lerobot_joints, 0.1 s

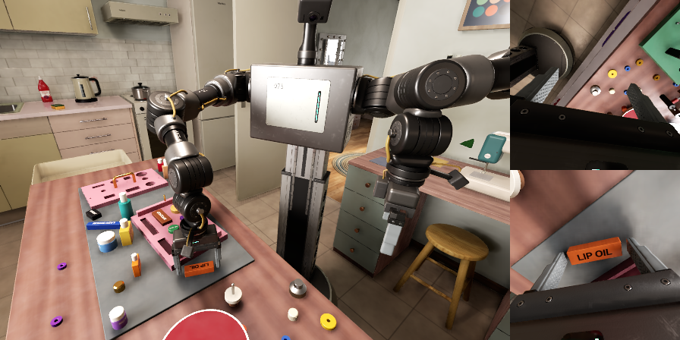R joints 86 7 -115 72 -65 4 -66, 567 -100 873, 0 0 -100, 68 -73 0, 96. L joints 117 48 -115 121 -77 13 70, 451 330 1083, 0 0 -100, 100 0 0, 110. Torso joints 811. Base. Camera 947 266 1413, -80 -41 -43, -46 89 2
{"right_j1.pos": 85.8, "right_j2.pos": 6.8, "right_j3.pos": -114.8, "right_j4.pos": 72.2, "right_j5.pos": -64.6, "right_j6.pos": 3.6, "right_j7.pos": -65.8, "right_grip.pos": 87, "left_j1.pos": 117.1, "left_j2.pos": 48.1, "left_j3.pos": -115.0, "left_j4.pos": 120.9, "left_j5.pos": -77.3, "left_j6.pos": 13.2, "left_j7.pos": 70.4, "left_grip.pos": 100, "t1.pos": 811.4, "forward.pos": 0.0, "left.pos": 0.0, "turn_left.pos": 0.0}

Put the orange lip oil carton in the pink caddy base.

{"right_j1.pos": 85.8, "right_j2.pos": 6.8, "right_j3.pos": -114.8, "right_j4.pos": 72.2, "right_j5.pos": -64.6, "right_j6.pos": 3.6, "right_j7.pos": -65.9, "right_grip.pos": 70, "left_j1.pos": 117.1, "left_j2.pos": 48.1, "left_j3.pos": -115.0, "left_j4.pos": 120.9, "left_j5.pos": -77.3, "left_j6.pos": 13.2, "left_j7.pos": 70.4, "left_grip.pos": 100, "t1.pos": 811.4, "forward.pos": 0.0, "left.pos": 0.0, "turn_left.pos": 0.0}
